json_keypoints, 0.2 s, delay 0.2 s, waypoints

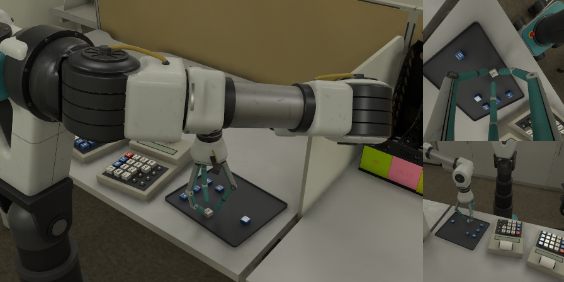R 383 -117 35, 0 0 -100, -34 94 0, 29, tips 0 -21 200, 18 10 199, -18 10 199. Camera -344 -670 821, 67 50 -55, 61 -79 1
{"arm": {"points": [382.9, -117.4, 155.3, 391.1, -140.3, 35.3, 374.7, -94.5, 35.3], "thumb": [0.0, -20.5, 199.8], "index": [17.9, 10.4, 199.3], "middle": [-18.2, 10.3, 199.2]}}

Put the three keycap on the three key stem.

{"arm": {"points": [383.9, -117.6, 149.3, 391.9, -139.7, 29.2, 375.1, -94.5, 29.4], "thumb": [0.0, -20.6, 199.8], "index": [18.4, 10.9, 199.1], "middle": [-18.4, 10.3, 199.1]}}
